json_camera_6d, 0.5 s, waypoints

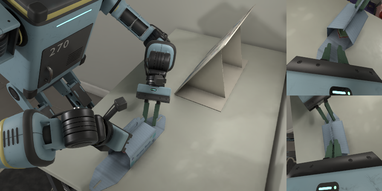R -51 114 696, 40 22 89, 81 38 -45, 3. L 21 88 815, -16 98 -9, -97 -14 17, 21. Base. Camera 1443, 0 -77 -64
{"right": {"position": [-0.051, 0.114, 0.696], "rotation": [0.438, -0.899, 0.021, 0.806, 0.382, -0.453], "gripper": 0.003}, "left": {"position": [0.021, 0.088, 0.815], "rotation": [-0.157, -0.118, -0.980, -0.974, -0.145, 0.174], "gripper": 0.021}, "base": [0.000, 0.000, 0.000]}

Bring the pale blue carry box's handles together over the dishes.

{"right": {"position": [-0.056, 0.118, 0.691], "rotation": [0.402, -0.914, -0.061, 0.806, 0.385, -0.450], "gripper": 0.006}, "left": {"position": [0.029, 0.034, 0.889], "rotation": [0.019, -0.100, -0.995, -1.000, 0.016, -0.020], "gripper": 0.000}, "base": [0.000, 0.000, 0.000]}
